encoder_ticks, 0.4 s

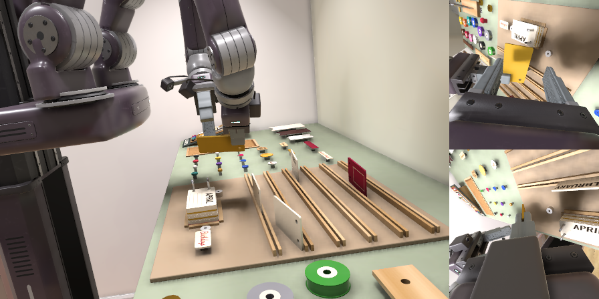R joints 16 17 43 109 66 44 -69, 345 -122 142, 4 65 -76, -15 -75 -65, 2. L joints -19 25 26 129 108 45 -91, 289 -50 160, -2 -71 -70, 2 70 -71, 70. Torso joints 748. Base. Camera 275 -832 292, 5 97 -23, 99 -9 -12
2227,2245,2540,3286,2802,2550,1265,2,1831,2329,2347,3519,3276,2564,1014,70,748,0,0,2048

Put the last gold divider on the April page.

2212,2224,2592,3286,2846,2581,1142,0,1810,2348,2361,3498,3309,2568,998,70,748,0,0,2048
